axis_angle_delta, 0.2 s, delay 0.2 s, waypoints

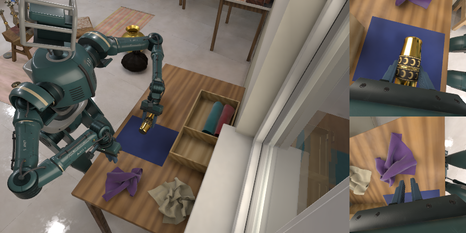R 356 -186 119, 14 0 -99, -99 0 -14, 16. L 388 100 71, 0 -50 -86, -100 1 0, 48. Base. Camera 778 -630 1102, -21 62 -76, 92 38 6

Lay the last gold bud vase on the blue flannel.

right position: 0.0 0.1 0.0; rotation: -0.98 -0.22 0.01 0.1
left position: 0.0 0.1 0.1; rotation: -0.95 -0.30 0.08 0.1; gripper: 4.2
base: -0.1 -2.7 -0.1
